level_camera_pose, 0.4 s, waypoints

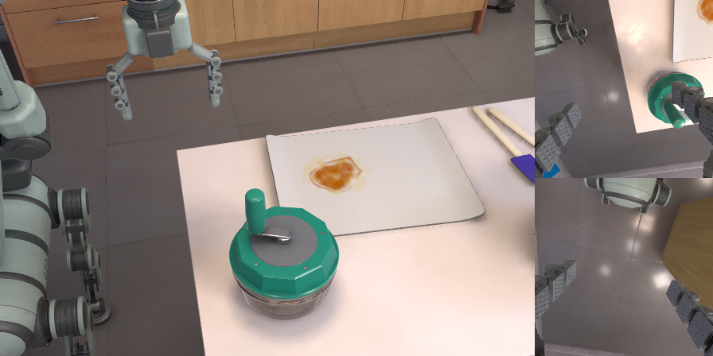R -622 598 568, 0 100 0, 98 0 20, 116. L -156 537 712, 1 100 -2, 98 0 21, 116. Camera 831, -2 69 72, 100 3 0
R344650392500600500598500520116 L461634428501600498598500521116

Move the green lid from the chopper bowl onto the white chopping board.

L472643419522593471587495550116
